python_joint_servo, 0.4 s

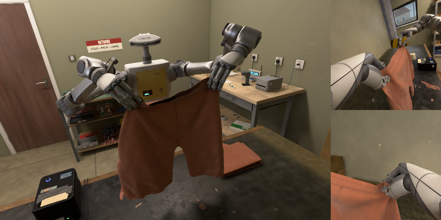R joints 65 61 -27 101 66 -60 59, 769 -246 540, 34 57 -75, 93 -7 36, 0, tips 19 52 132, 27 62 137, 5 58 135, -12 52 132. L joints 91 36 -32 58 101 -81 -5, 773 62 540, -13 -39 -91, -58 77 -25, 0, tips 19 -52 131, 27 -64 137, 6 -58 135, -11 -53 131. Torso joints 805. Base. Camera 1349 -341 768, -86 30 -42, 36 93 -8
right.servo_j([1.136, 1.070, -0.469, 1.755, 1.148, -1.055, 1.034])
right.gripper.move(0.000)
right.move_thumb(0.019, 0.052, 0.132)
right.move_index(0.027, 0.062, 0.137)
right.move_middle(0.005, 0.058, 0.135)
right.move_ring(-0.012, 0.052, 0.132)
left.servo_j([1.586, 0.636, -0.563, 1.007, 1.758, -1.415, -0.092])
left.gripper.move(0.000)
left.move_thumb(0.019, -0.052, 0.131)
left.move_index(0.027, -0.064, 0.137)
left.move_middle(0.006, -0.058, 0.135)
left.move_ring(-0.011, -0.053, 0.131)
torso.move(0.805)
base.move(0.000, 0.000, 0.000)

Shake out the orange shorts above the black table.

right.servo_j([1.138, 0.949, -0.532, 1.722, 0.862, -0.984, 1.134])
right.move_thumb(0.023, 0.085, 0.111)
right.move_index(0.019, 0.031, 0.122)
right.move_middle(0.006, 0.045, 0.128)
right.move_ring(-0.012, 0.051, 0.132)
left.servo_j([1.481, 0.704, -0.544, 1.092, 1.720, -1.201, -0.072])
left.move_thumb(0.023, -0.084, 0.111)
left.move_index(0.020, -0.034, 0.123)
left.move_middle(0.006, -0.047, 0.129)
left.move_ring(-0.011, -0.054, 0.131)
